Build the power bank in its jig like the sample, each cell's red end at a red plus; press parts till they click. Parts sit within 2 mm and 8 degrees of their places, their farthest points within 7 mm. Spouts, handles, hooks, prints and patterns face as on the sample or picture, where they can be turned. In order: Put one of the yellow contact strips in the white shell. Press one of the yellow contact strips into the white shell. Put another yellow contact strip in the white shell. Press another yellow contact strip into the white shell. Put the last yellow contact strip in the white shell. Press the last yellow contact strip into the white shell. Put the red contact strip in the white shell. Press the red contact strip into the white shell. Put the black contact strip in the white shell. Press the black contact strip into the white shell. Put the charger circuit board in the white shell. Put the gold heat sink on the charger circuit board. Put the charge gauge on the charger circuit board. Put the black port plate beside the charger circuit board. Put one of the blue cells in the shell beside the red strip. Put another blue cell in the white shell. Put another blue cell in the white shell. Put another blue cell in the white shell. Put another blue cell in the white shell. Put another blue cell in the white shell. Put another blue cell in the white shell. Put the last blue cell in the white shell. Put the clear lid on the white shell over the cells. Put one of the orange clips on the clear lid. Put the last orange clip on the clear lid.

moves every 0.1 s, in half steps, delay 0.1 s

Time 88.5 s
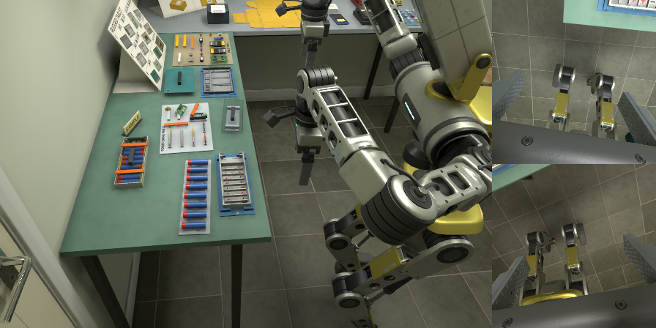C543 R545622487500600500503500600110e591579542 L535644405500600500503500600110e559603339

hold
B500500496
B500500485
B500500470
L500500502 B500500456
R502500502 B500500445
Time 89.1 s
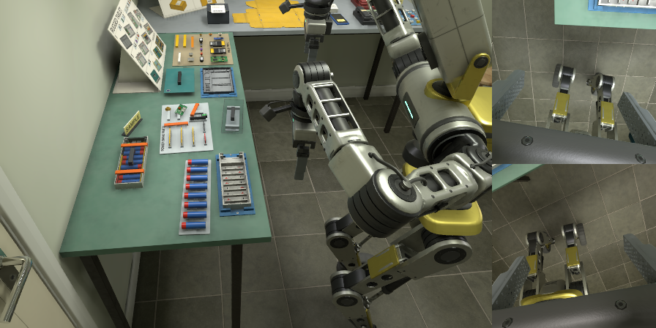C543 R549622492500600500509500600110e596579543 L533644411500600500509500600110e555603342

R502500502 L500500502 B500500436
B500500431
B500500429
B500500431
B500500436
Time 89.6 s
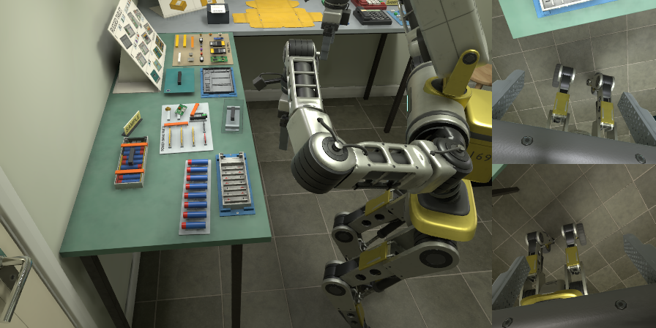C543 R566622511500600500534500594110e623579549 L531644437500600500534500594110e534603364

B500500445
B500500456
B500500469
B500500483
R498500498 L500500498 B503500495
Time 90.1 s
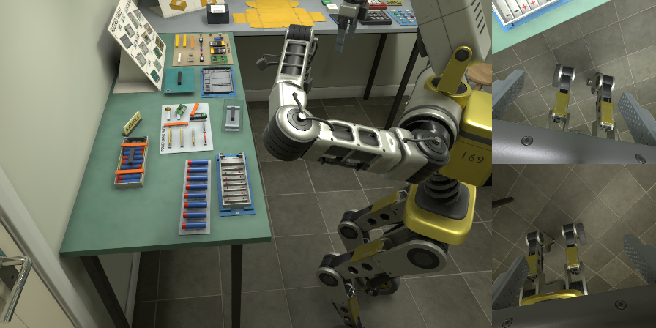C543 R580622522500600500550500587110e646579549 L533644455500600500550500587110e522603385

B513500501
B528500501
B541500500
B551500500
B557500501
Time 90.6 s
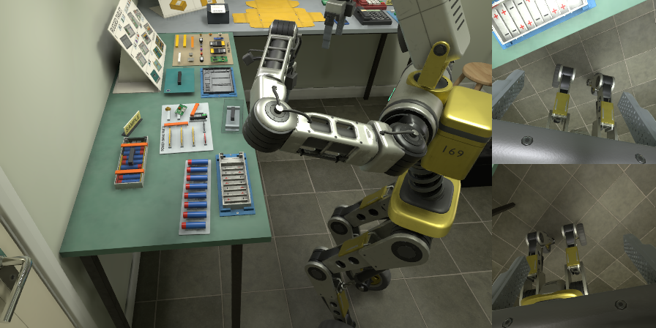C543 R568622528500600500550500587110e637579554 L521644461500600500550500587110e513603390

L498500500 B559500501
B558500500
R500500500 B552500500
B543500500
B531500500
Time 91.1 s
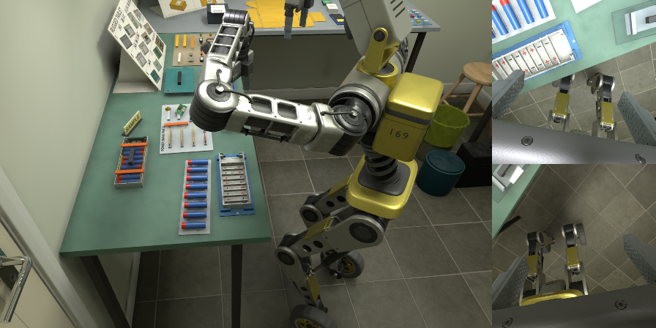C543 R541622544500600500550500587110e609579569 L494644477500600500550500587110e486603405

B517500500
B504500502
B499500508
B498500518
B500500529
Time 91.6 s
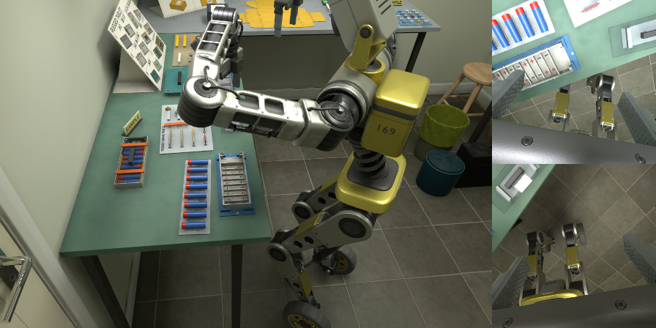C543 R535622546500600500548500588110e601579574 L489643478500600500548500588110e479603409

B501500539
L500500498 B501500547
R498500500 B500500555
L500500498 B500500562
B500500567
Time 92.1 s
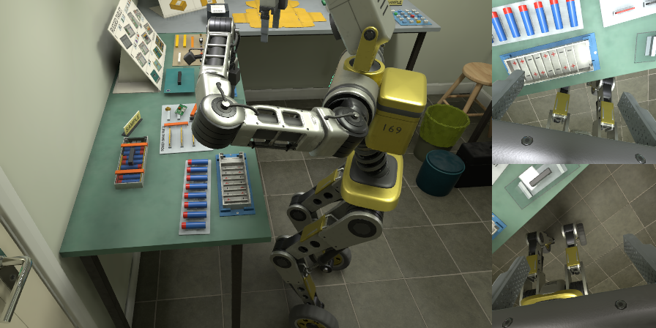C543 R518622534500600500530500595110e577579574 L487644457500600500530500595110e492603387

R500500498 B500500572
R500500498 B500500576
L500500498 B500500578
B500500579
B500500579
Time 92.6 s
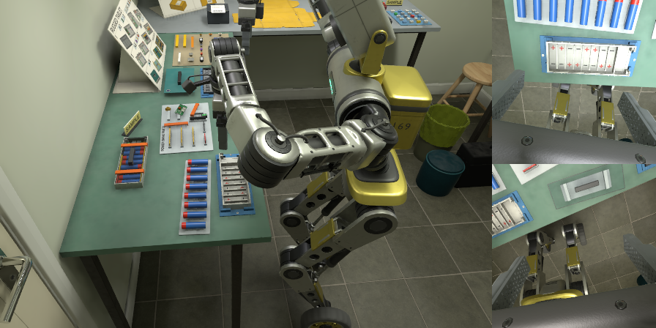C543 R500622510500600500501500600110e544579566 L492644428500600500501500600110e517603362

B500500577
B500500573
B500500569
B500500563
L500500502 B500500556
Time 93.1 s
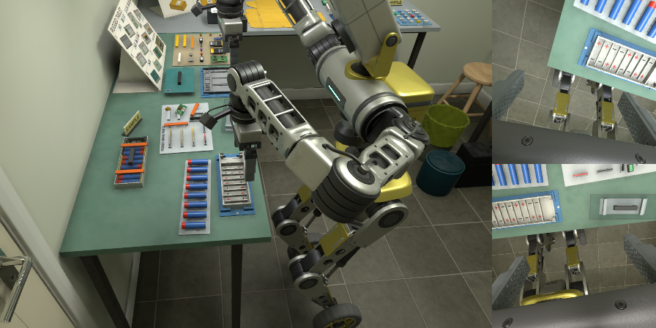C543 R491622487500600500476500597110e522579553 L503644405500600500476500597110e541603349

B500500549
R500500502 B500500541
B500500531
B500500521
R500500502 B500500511
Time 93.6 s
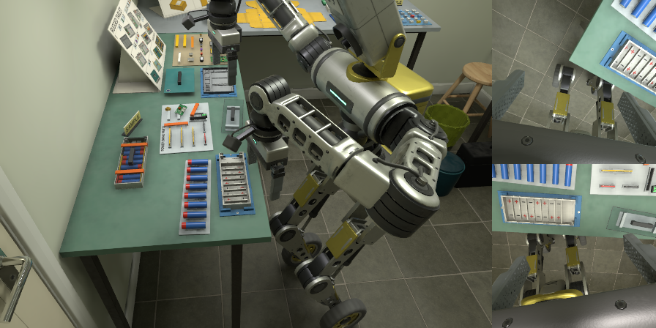C543 R488622471500600500461500592110e506579540 L513644393500600500461500592110e561603342

L498500502
R500500502
hold
hold
hold
R489524511500520500460 L516500484
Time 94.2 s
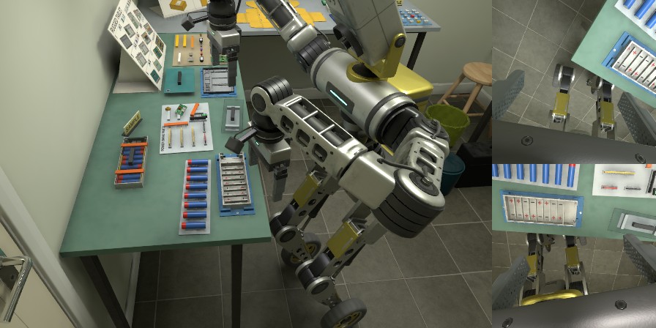C543 R487622470500600500460500592110e505579539 L513644392500600500460500592110e563603342

R475552521500542500460 L533500462500498500500
R466576530500562500460 L552500440
R459590537500574500460 L563500425500498500500
R457596541500580500460e484556534 L570500418500498500500
R455598541500580500484e482566534 L574500416500496500500
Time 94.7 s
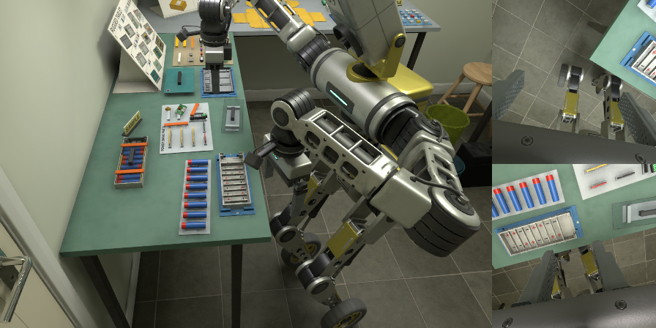C543 R480637476500600500502500600030e503586545 L524644380500600500459500591110e578607335

R455598541500580500500e484568530 L575500414
R457596541500580502500e489564525 L575500414500498498500
R455596541500582502500e493562523 L575500414498496498500
R455596541500582500500e494560519 L575500414
R457596541500580500500e494554513 L570498420
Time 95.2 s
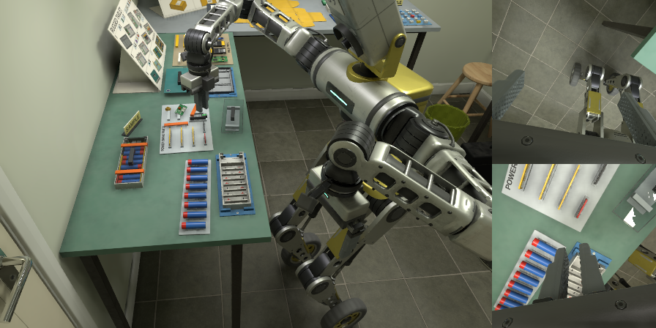C543 R468664488500600500571500570014e500604553 L544644356499600500456499590110e607615331

R459588537502574502500e497540510 L561498429500498500500
R473558525502548502500e498518502 L538500454
R489526511500522500500 L517500480498498498500
R493510505500510500500 L505500491
R495510505500508500500 L505500493
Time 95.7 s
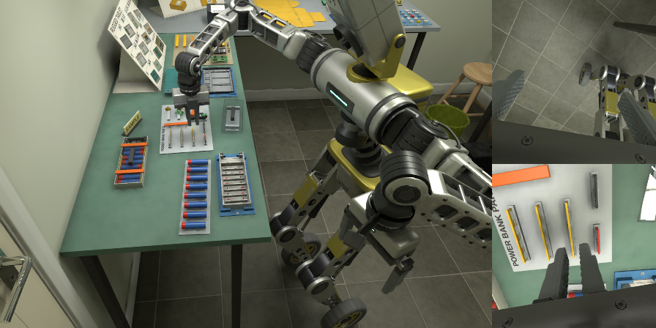C543 R460683496500600500597500523014e499612554 L557644341500600500455500589110e622621334

R496510503500508500500 L507500493
R496510503500508500500 L507500493e508500501
R496510503500508502500e500510502 L505500493e508500503
R496506503500506502500 Le504500502
L500500498
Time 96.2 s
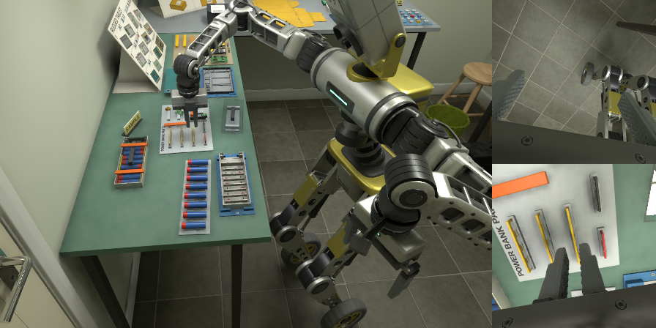C543 R458686497500600500599500515014e498613555 L559644339500600500454500589110e623621334

hold
hold
R502524500
R502548502
R502546502
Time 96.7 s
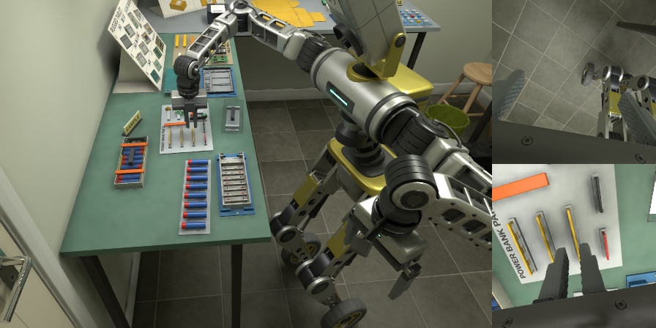C543 R458688497499600500599500514014e498614555 L559644339500600500454500589110e623621334

R500532500
R500516500
hold
hold
R500500500500500500486
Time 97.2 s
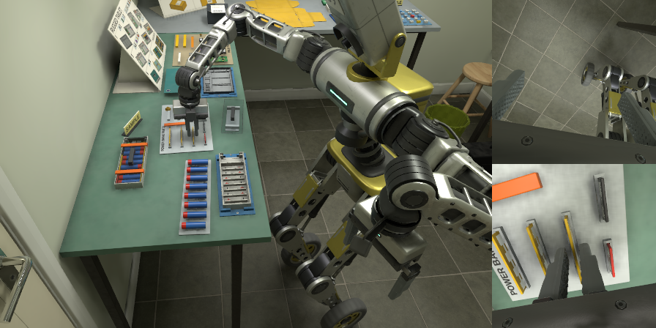C543 R458696498500600500599500514014e497617554 L559644339500600500454500589110e623621334

hold
hold
hold
hold
hold
R500490500
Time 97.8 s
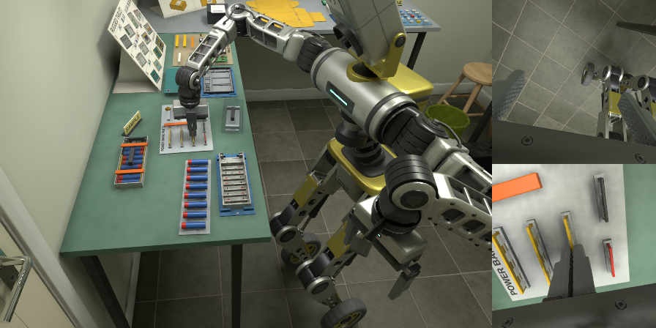C543 R458695498500600500599500514002e497617554 L559644339500600500454500589110e623621334

R500476500
R502454496
R510440485
R526454447500502498500e486474478
R545478409e466474450
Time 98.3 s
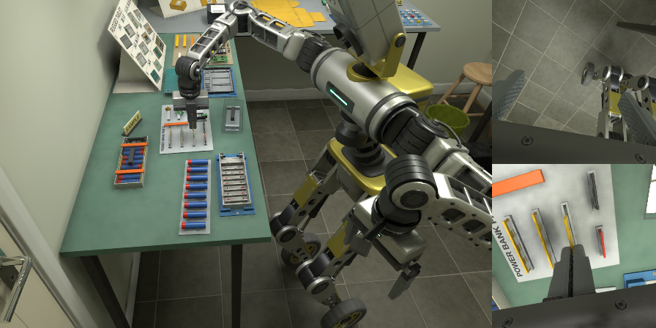C543 R460685495500600500599500514002e498615555 L559644339500600500454500589110e623621334

R555494390500502500500e458476433
R558500386e457478420
R558502386500502500500e458482410
R560502386e463484403
R560504386498502500500e470488396
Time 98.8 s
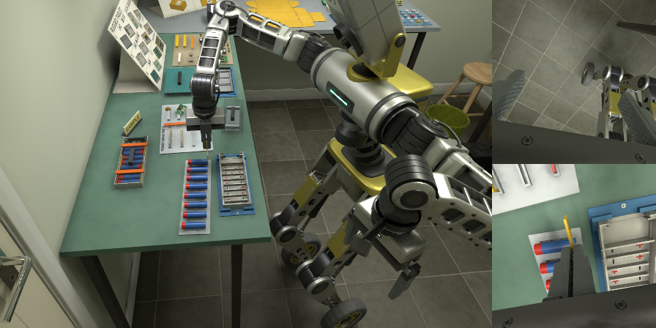C543 R475684464500600501599500512002e487608535 L559644339500600500454500589110e623621334

R555506390498502500500e478492397
R545506411
R534506434
R518506466498502500500
R505502489
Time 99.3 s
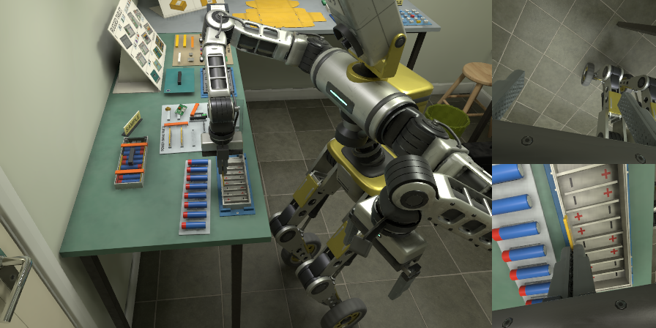C543 R488685440500600500599500511002e482607509 L559644339500600500454500589110e623621334

hold
hold
R498506502506500501500
R496514503510500501500
R498520502
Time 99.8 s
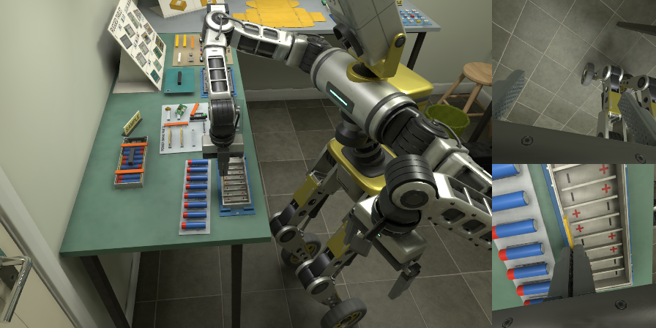C543 R487687440499600504599500511002e482607506 L559644339500600500454500589110e623621334

R500520502
R500516502
R498514500
R496512500
R496510500
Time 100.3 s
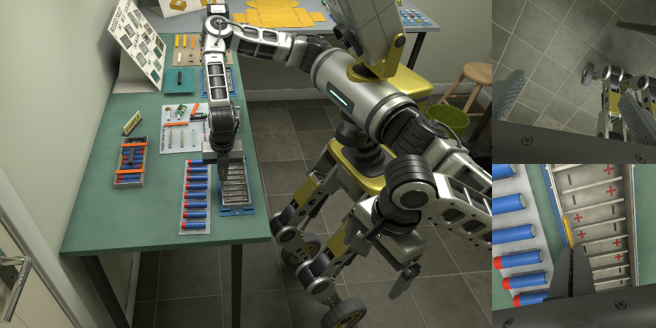C543 R487691440499600504599500511002e481609505 L559644339500600500454500589110e623621334

R498508500
R500506498
R500502496
R500502496
R500502498498500500500
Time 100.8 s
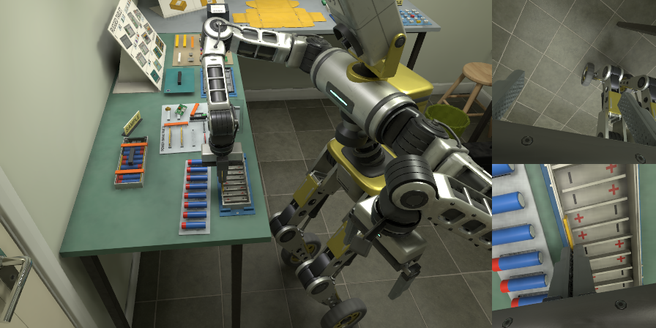C543 R487693440499600504599500511002e481610504 L559644339500600500454500589110e623621334

R500502500494500499500
R500502502494500499500
R500502502496500500500
hold
hold
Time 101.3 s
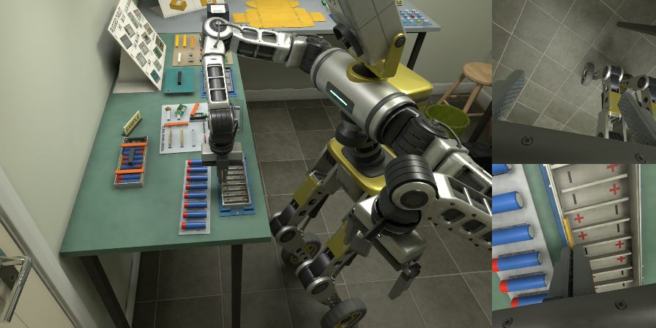C543 R487693440500600500599500511002e481611506 L559644339500600500454500589110e623621334

hold
R500500500500500500512
hold
hold
hold
R498496500
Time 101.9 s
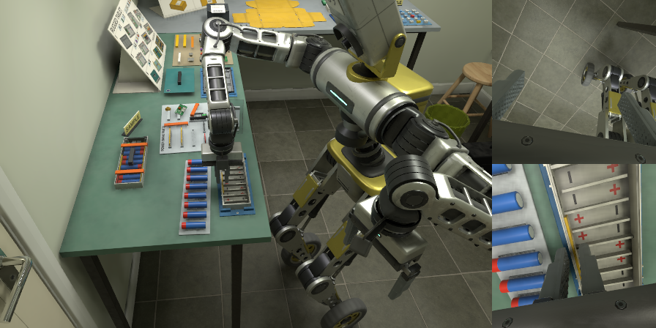C543 R487693440500600500599500511014e481611506 L559644339500600500454500589110e623621334

R496490500
R492490499
R492496499
R494506499
R496512500
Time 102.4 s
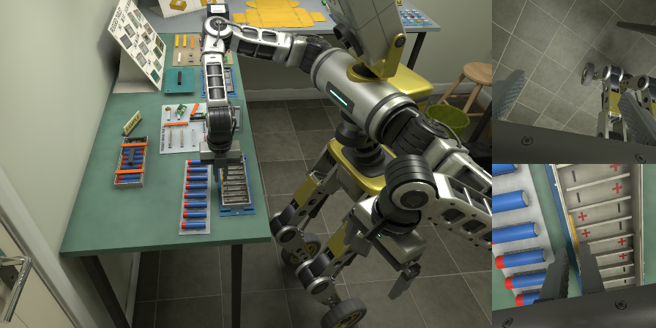C543 R485692440500600500599500511014e481610507 L559644339500600500454500589110e623621334

R498516500
R500518500
R502518500
R502524500
R502526500
